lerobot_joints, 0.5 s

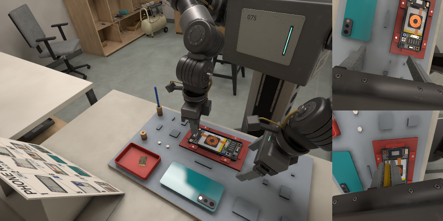R joints 122 -8 -127 87 -49 33 -107, 524 13 91, 0 0 -100, -91 -41 0, 14. L joints 119 42 -125 112 -40 17 -91, 526 198 101, 11 -45 -88, -96 -26 1, 94. Torso joints 632. Camera 849 308 552, -45 -61 -65, -74 66 -10
{"right_j1.pos": 121.6, "right_j2.pos": -8.2, "right_j3.pos": -127.2, "right_j4.pos": 87.2, "right_j5.pos": -48.8, "right_j6.pos": 33.1, "right_j7.pos": -107.1, "right_grip.pos": 12, "left_j1.pos": 118.8, "left_j2.pos": 42.5, "left_j3.pos": -124.7, "left_j4.pos": 112.2, "left_j5.pos": -40.2, "left_j6.pos": 17.2, "left_j7.pos": -90.7, "left_grip.pos": 85, "t1.pos": 631.6}

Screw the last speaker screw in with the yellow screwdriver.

{"right_j1.pos": 122.1, "right_j2.pos": -8.9, "right_j3.pos": -128.7, "right_j4.pos": 86.8, "right_j5.pos": -47.0, "right_j6.pos": 34.0, "right_j7.pos": -147.2, "right_grip.pos": 0, "left_j1.pos": 118.8, "left_j2.pos": 42.4, "left_j3.pos": -124.7, "left_j4.pos": 112.1, "left_j5.pos": -40.1, "left_j6.pos": 17.2, "left_j7.pos": -90.7, "left_grip.pos": 85, "t1.pos": 632.0}
